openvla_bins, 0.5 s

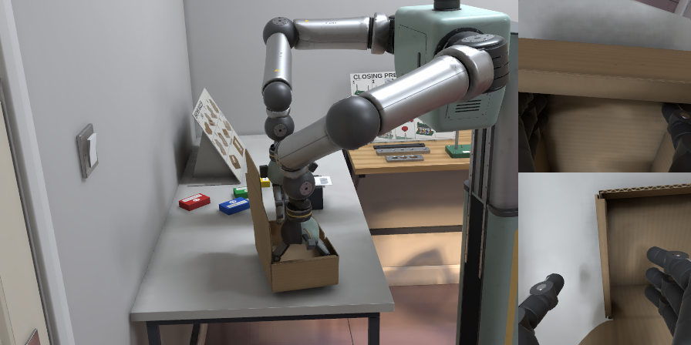R 65 100 1674, 6 94 35, 18 33 -93, 85, tips 0 -52 145, 23 50 147, 0 51 147, -23 50 147. L 102 240 1530, 4 92 38, -98 11 -14, 121, tips 0 70 145, 23 -69 147, 0 -69 147, -23 -69 147. Base. Camera 1598, -6 -94 -34

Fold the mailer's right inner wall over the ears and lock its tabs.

128 128 129 128 128 128 174 128 128 128 128 128 128 128 128 128 128 128 128 128 128 129 128 128 128 254 128 130 128 128 127 128 128 128 128 128 127 127 128 128 128
